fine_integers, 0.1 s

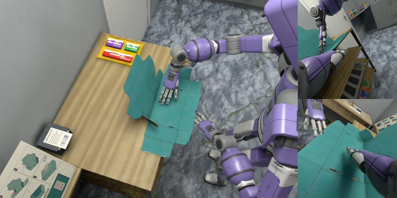R 463 -114 866, -5 -17 -98, 18 97 -17, 31, tips 55 104 75, 27 143 97, 4 156 98, -18 144 98. L 251 49 805, 12 -12 -99, -69 70 -17, 28, tips 55 -104 74, 27 -144 96, 4 -150 106, -18 -144 99. Base. Camera 379 554 1994, 15 -45 -88, -96 -29 -2
46284,-11415,86637,-2858,-30797,2644,3053,5520,10404,7453,2681,14296,9709,437,15618,9831,-1773,14414,9848,25131,4944,80472,-11648,28416,-2428,2770,5498,-10430,7393,2668,-14369,9643,423,-15032,10601,-1756,-14374,9871,0,0,0

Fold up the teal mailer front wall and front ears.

45990,-11815,85744,-2880,-30516,3544,1589,5534,10431,7472,2688,14281,9725,339,13868,11531,-1751,14371,9900,25305,4852,83187,-11763,28357,-2427,2771,5522,-10424,7389,2702,-14431,9678,422,-15376,10170,-1781,-14450,9719,3,-4,-1
